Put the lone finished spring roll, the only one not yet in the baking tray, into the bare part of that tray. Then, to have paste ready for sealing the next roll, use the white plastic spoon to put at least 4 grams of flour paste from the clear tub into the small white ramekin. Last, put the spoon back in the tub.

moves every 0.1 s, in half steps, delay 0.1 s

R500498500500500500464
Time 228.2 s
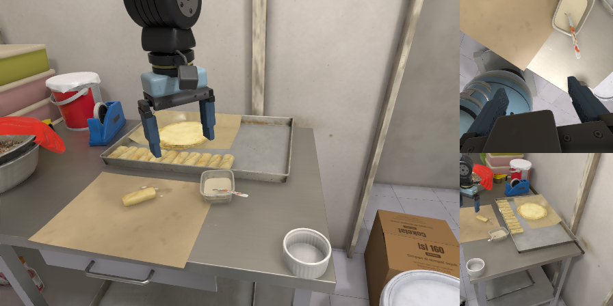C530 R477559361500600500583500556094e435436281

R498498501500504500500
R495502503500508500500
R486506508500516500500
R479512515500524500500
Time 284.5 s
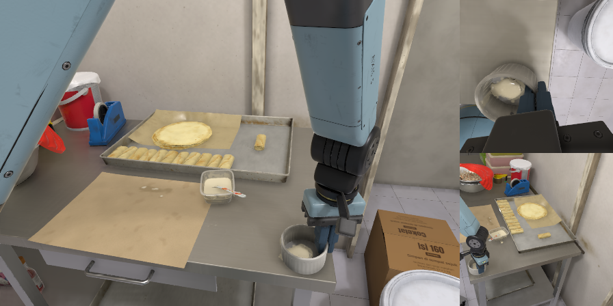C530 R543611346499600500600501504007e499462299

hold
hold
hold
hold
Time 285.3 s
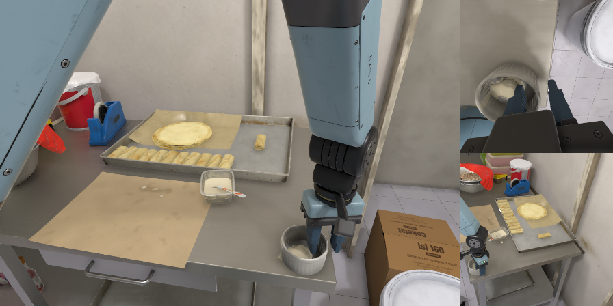C530 R543611346500600500600500504036e499462299

R502436499e471472471
R500416500
R500408500
R498412501
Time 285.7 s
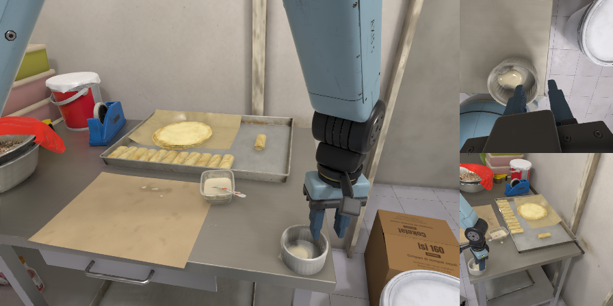C530 R543596346500600500600500504036e489454292

R502426499
R500448500
R500468500
R500484500
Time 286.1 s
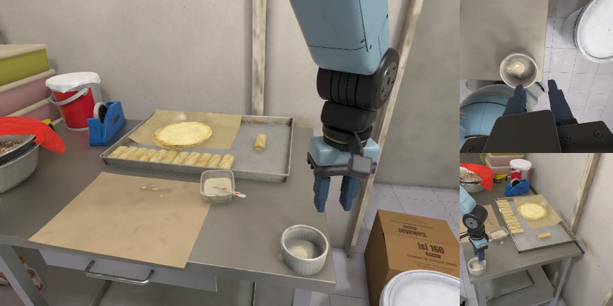C530 R543584346500600500600500504036e483450289

hold
hold
hold
hold
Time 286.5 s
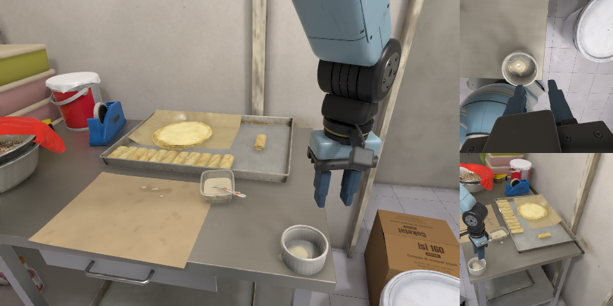C530 R543582346500600500600500504036e482449289

hold
hold
hold
hold
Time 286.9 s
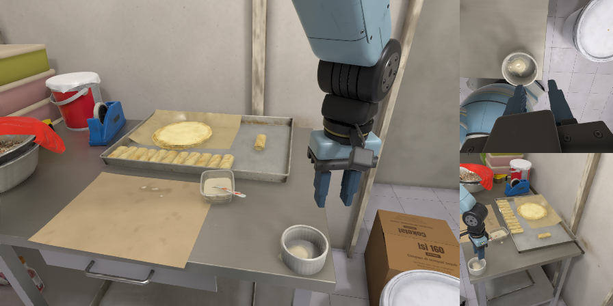C530 R543582346500600500600500504036e482449289

hold
hold
hold
hold
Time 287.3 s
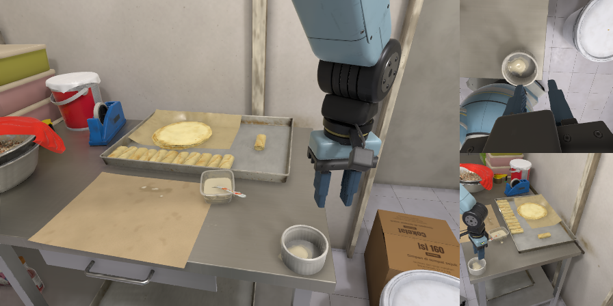C530 R543582346500600500600500504036e482449289

hold
hold
hold
hold
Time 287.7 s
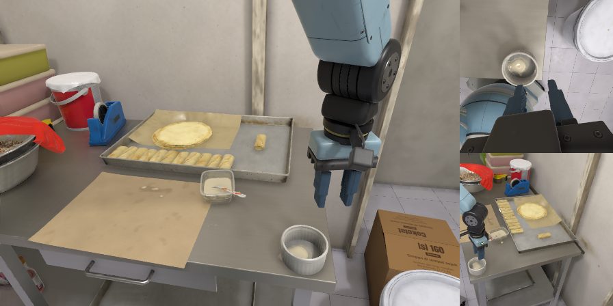C530 R543582346500600500600500504036e482449289

done
